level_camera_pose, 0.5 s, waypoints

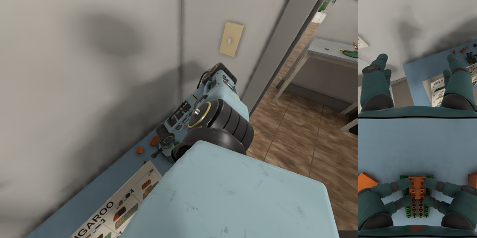R -61 706 325, -1 100 0, -69 -1 72, 20, tips 19 -18 108, 19 18 108, -19 18 108, -19 -18 108. L -434 275 -149, -37 58 73, 88 -1 47, 112, tips 19 66 131, 19 -66 131, -19 -66 131, -19 66 131. Base. Head -67 50. Camera 713, 0 76 64, 100 0 0
R485676331499600500431499572020t500500500i500500500m500500500r500500500 L391569213463558573588499547112t500500500i500500500m500500500r500500500 B500500500 E500500

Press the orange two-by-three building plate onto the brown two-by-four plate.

R485680331500600500431500572005t500510494i500484488m500484488r500516488 L391569212 B500500499 E501500
